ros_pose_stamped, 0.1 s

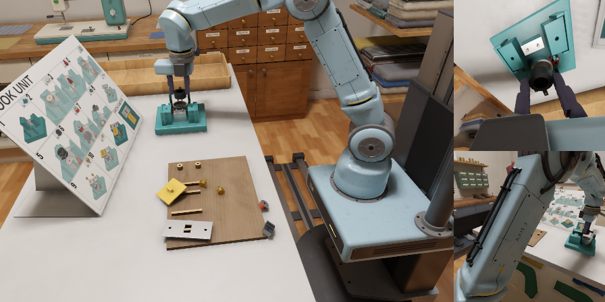R 551 -193 104, 0 1 -100, 97 -22 0, 35. Camera 533 727 542, -8 -81 -59, -99 12 -3
pose: {position: {x: 0.5513, y: -0.1929, z: 0.1044}, orientation: {x: -0.782, y: -0.624, z: -0.002, w: 0.003}}
gripper: {position: 0.0346}

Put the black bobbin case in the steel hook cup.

pose: {position: {x: 0.5561, y: -0.2032, z: 0.0875}, orientation: {x: -0.773, y: -0.635, z: 0.000, w: 0.000}}
gripper: {position: 0.0318}
